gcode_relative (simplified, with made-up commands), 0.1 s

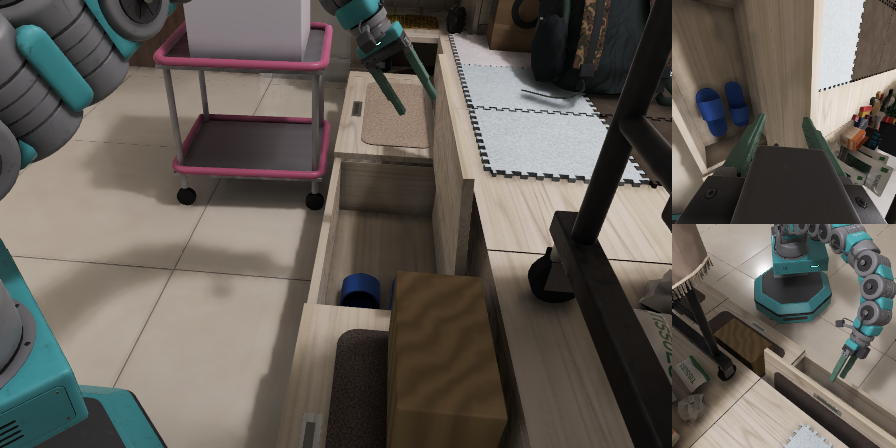R 838 91 466, 38 -44 -81, 45 -67 58, 55. Camera 122 -523 853, 53 61 -59, 77 -64 3

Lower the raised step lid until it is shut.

G91 G1 X13.9 Y-7.4 Z2.1 A-1.3 B0.5 C2.8 S54.9
